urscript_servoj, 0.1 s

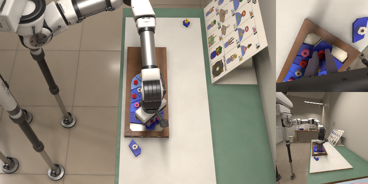R joints -33 99 105 114 88 73 -39, 657 -162 63, 0 1 -100, -65 -76 -1, 16. Torso joints 625. Base. Camera 680 -727 1246, -6 50 -86, 99 11 0
servoj([-0.5794, 1.7341, 1.8378, 1.9883, 1.5281, 1.2681, -0.6731])
rq_move(218)
set_torso([0.625])
set_base([0.000, 0.000, 0.0000])

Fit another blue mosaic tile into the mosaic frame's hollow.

servoj([-0.5783, 1.7315, 1.8416, 1.9872, 1.5318, 1.2656, -0.6733])
rq_move(254)
set_base([0.000, 0.000, -0.0001])
